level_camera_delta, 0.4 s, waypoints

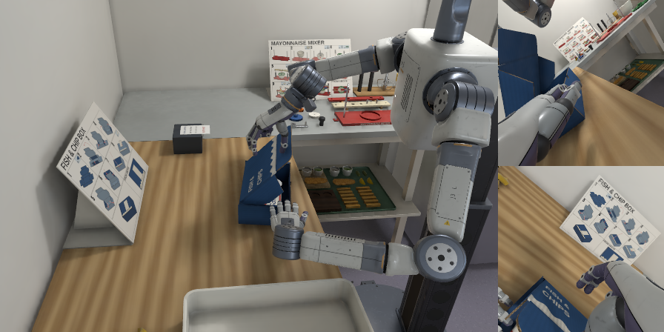R 63 579 1061, -1 100 0, -99 -1 -10, 64, tips 15 8 125, 24 87 126, 6 87 125, -10 40 66, -22 39 59. L 123 786 917, 2 91 40, -8 40 -91, 30, tips 55 -104 74, 26 -143 97, 4 -154 102, -18 -146 96, -40 -123 85. Base. Camera 797, 1 51 86, 100 -1 0

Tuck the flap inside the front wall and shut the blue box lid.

R539538498498500516501t500498500i500500500m500500500r500500500l500500500 L501508497496500498497t501500501m500505506r501509510l500500500 B500500500
